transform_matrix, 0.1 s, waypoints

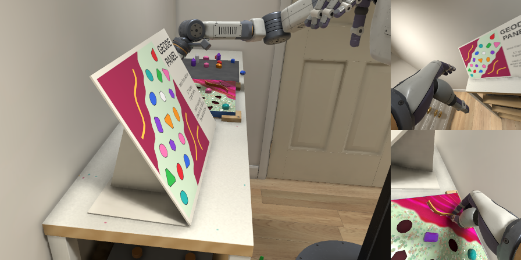R 554 -471 891, 8 3 -100, 96 25 8, 0, tips 15 41 124, 16 54 126, 6 45 63, -10 43 56, -22 42 51. L 381 22 1162, 34 0 -94, -94 -2 -34, 96, tips 15 12 123, 21 -106 124, 4 -106 125, -13 -107 122, -28 -104 102. Base. Camera 832 470 1257, -34 -82 -45, -93 37 2
right matrix: -0.251 0.965 0.079 0.554 0.968 0.249 0.028 -0.471 0.007 0.084 -0.996 0.891; gripper: 0.000; thumb: 0.015 0.041 0.124; index: 0.016 0.054 0.126; middle: 0.006 0.045 0.063; ring: -0.010 0.043 0.056; little: -0.022 0.042 0.051
left matrix: 0.020 -0.938 0.345 0.381 -1.000 -0.020 0.003 0.022 0.004 -0.345 -0.939 1.162; gripper: 0.096; thumb: 0.015 0.012 0.123; index: 0.021 -0.106 0.124; middle: 0.004 -0.106 0.125; ring: -0.013 -0.107 0.122; little: -0.028 -0.104 0.102
base: 0.000 0.000 0.000

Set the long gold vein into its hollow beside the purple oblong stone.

right matrix: -0.251 0.965 0.080 0.554 0.968 0.249 0.028 -0.471 0.007 0.085 -0.996 0.892; thumb: 0.016 0.053 0.120; index: 0.018 0.043 0.121; ring: -0.010 0.043 0.055; little: -0.021 0.041 0.051
left matrix: 0.020 -0.938 0.345 0.382 -1.000 -0.020 0.003 0.022 0.004 -0.345 -0.939 1.162
